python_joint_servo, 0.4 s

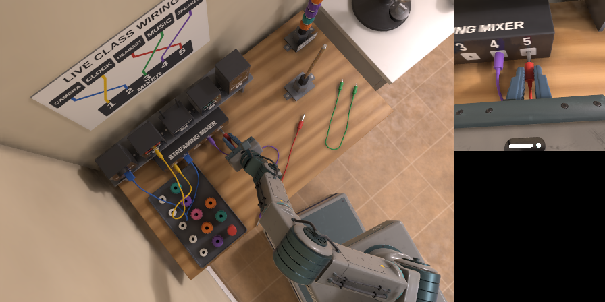R joints -49 56 -30 113 0 -36 -150, 648 224 31, 80 17 -58, 22 -98 1, 14. Torso joints 484. Camera 456 333 1206, 13 -7 -99, -45 -89 0
arm.servo_j([-0.849, 0.974, -0.518, 1.978, 0.002, -0.625, -2.624])
arm.gripper.move(0.014)
torso.move(0.484)

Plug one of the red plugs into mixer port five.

arm.servo_j([-0.832, 0.990, -0.516, 1.924, -0.009, -0.590, -2.617])
arm.gripper.move(0.000)
